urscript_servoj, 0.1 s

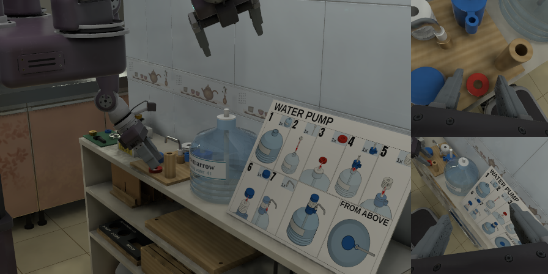R joints 58 -3 31 135 70 46 -7, 299 -280 453, 56 39 -73, 80 -48 36, 94. L joints 20 73 57 57 129 40 -9, 399 192 44, 45 -37 -81, -63 -78 1, 52. Torso joints 933. Base. Camera -337 -1069 583, 56 77 -31, 81 -59 -1
servoj([1.0044, -0.0579, 0.5341, 2.3552, 1.2239, 0.8101, -0.1180]) # right
rq_move(0) # right
servoj([0.3443, 1.2720, 0.9920, 1.0027, 2.2439, 0.6933, -0.1579]) # left
rq_move(113) # left
set_torso([0.933])
set_base([0.000, 0.000, 0.0000])

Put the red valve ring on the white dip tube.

servoj([0.3369, 1.3300, 0.9685, 0.9581, 2.2446, 0.6883, -0.1471]) # left
set_base([0.000, 0.000, -0.0001])
